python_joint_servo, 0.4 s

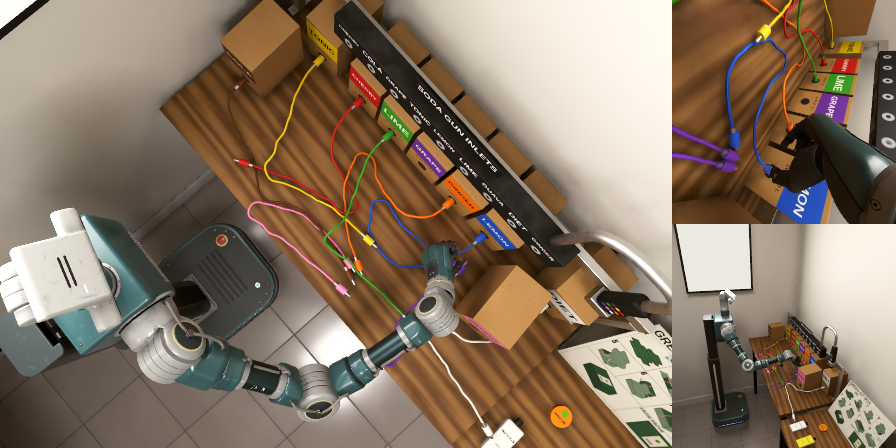R joints 29 51 -10 79 78 -64 -106, 637 -405 101, 69 -25 -68, 15 97 -20, 20, tips 15 23 124, 15 71 125, 6 44 74, -10 40 66, -22 39 59. Torso joints 730. Base. Camera 390 -239 1338, 6 6 -100, 77 -63 1
arm.servo_j([0.510, 0.884, -0.172, 1.383, 1.355, -1.123, -1.856])
arm.gripper.move(0.020)
arm.move_thumb(0.015, 0.023, 0.124)
arm.move_index(0.015, 0.071, 0.125)
arm.move_middle(0.006, 0.044, 0.074)
arm.move_ring(-0.010, 0.040, 0.066)
arm.move_little(-0.022, 0.039, 0.059)
torso.move(0.730)
base.move(0.000, 0.000, 0.000)

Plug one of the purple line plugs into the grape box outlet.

arm.servo_j([0.537, 0.818, -0.194, 1.217, 1.361, -1.071, -2.005])
arm.move_index(0.015, 0.072, 0.125)
arm.move_little(-0.021, 0.039, 0.059)
